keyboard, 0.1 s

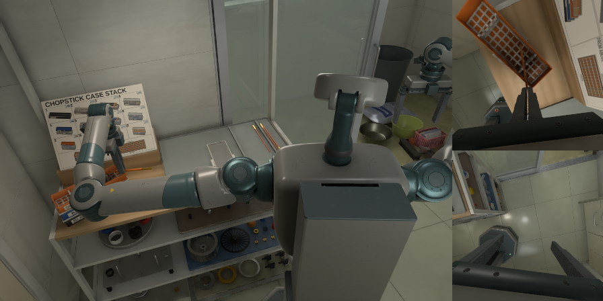R 648 672 988, 0 100 0, 100 0 -8, 128. L -474 803 950, 1 100 0, -3 0 100, 4. Base. Camera 951, -4 61 79, 100 7 0

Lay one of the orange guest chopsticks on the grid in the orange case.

L> a28 s4 q7 x4
